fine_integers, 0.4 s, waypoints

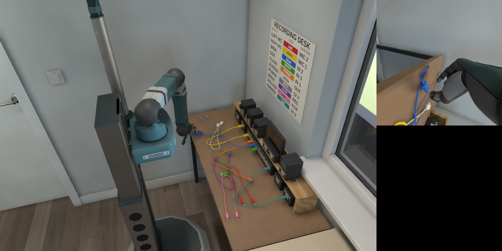R 342 466 51, 75 24 -62, -30 95 0, 17, tips 15 24 124, 15 70 126, 6 43 74. Base. Camera 86 -1004 1219, 11 79 -60, 98 -20 -9
34175,46631,5108,-3445,22147,1656,1730,1498,2405,12424,1511,6973,12560,583,4298,7421,0,0,0

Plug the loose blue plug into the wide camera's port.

36286,48584,4903,-3421,22183,1674,1782,1509,2399,12426,1492,6983,12551,572,4309,7444,-59,0,-6
